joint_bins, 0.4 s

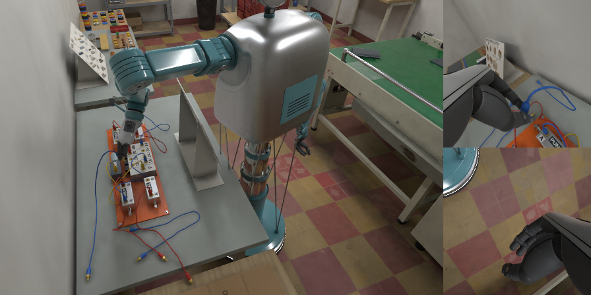R joints -14 15 -1 33 0 -23 1, -22 -415 603, -68 -22 -70, 73 -11 -67, 25, tips 15 27 124, 21 67 125, 4 67 126. L joints 40 109 -83 131 -126 90 10, 119 588 1064, 11 32 -94, 84 -54 -8, 3, tips 14 -33 125, 16 -57 126, 7 -45 63. Torso joints 470. Base. Camera -698 800 1795, 57 -48 -67, -63 -78 2

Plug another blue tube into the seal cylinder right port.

128 128 128 128 128 128 128 67 128 128 128 128 128 128 128 128 128 126 72 127 110 144 163 213 0 128 128 128 128 128 128 128 128 128 128 128 128 128
